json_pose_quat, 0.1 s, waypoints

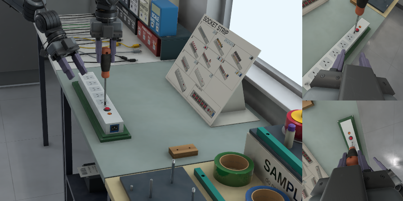R 202 -142 225, -5 -5 -100, -89 45 2, 32. L 178 -8 131, 12 -70 -71, -99 -17 0, 46. Base. Camera -618 -1310 786, 59 67 -44, 77 -64 5
{"right": {"position": [0.202, -0.142, 0.225], "rotation": [0.033, 0.523, -0.852, 0.009], "gripper": 0.032}, "left": {"position": [0.178, -0.008, 0.131], "rotation": [0.246, 0.705, -0.597, 0.293], "gripper": 0.046}, "base": [0.000, 0.000, 0.000]}

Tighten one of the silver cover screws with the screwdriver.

{"right": {"position": [0.203, -0.142, 0.222], "rotation": [0.030, 0.289, -0.957, 0.002], "gripper": 0.000}, "left": {"position": [0.179, -0.009, 0.131], "rotation": [0.245, 0.702, -0.600, 0.297]}}
